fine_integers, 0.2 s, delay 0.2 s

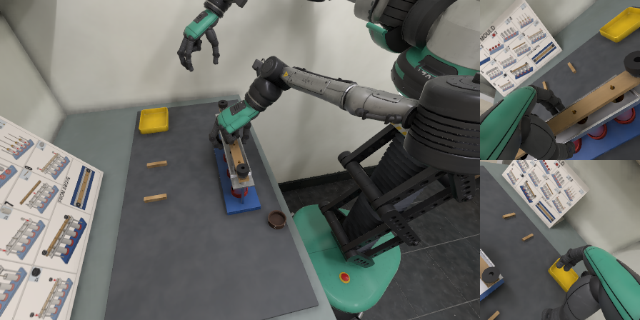R 579 -323 248, 0 0 -100, 96 29 0, 71, tips 15 4 124, 24 88 126, 6 92 125, -10 40 66, -22 39 60. L 537 -87 124, 1 -4 -100, -100 1 -1, 50, tips 14 -14 125, 24 -79 125, 6 -79 126, -10 -43 56, -22 -42 51. Base. Camera 619 401 551, -15 -69 -71, -98 21 0
57860,-32333,24837,18667,25268,88,7096,1507,390,12430,2358,8779,12557,592,9192,12536,-975,3992,6623,-2158,3882,5984,53704,-8692,12404,21973,-22158,489,5046,1447,-1396,12453,2351,-7937,12532,641,-7947,12579,-967,-4303,5573,-2201,-4164,5099,0,0,0

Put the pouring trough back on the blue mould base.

57324,-31103,24621,15475,27352,84,3839,1505,2033,12424,2359,7485,12546,590,7264,12524,-976,3991,6630,-2139,3884,5994,53688,-8631,15408,22032,-22228,359,5989,1440,-942,12455,2352,-8448,12532,643,-8359,12579,-967,-4203,5973,-2201,-4064,5399,1,-4,-3
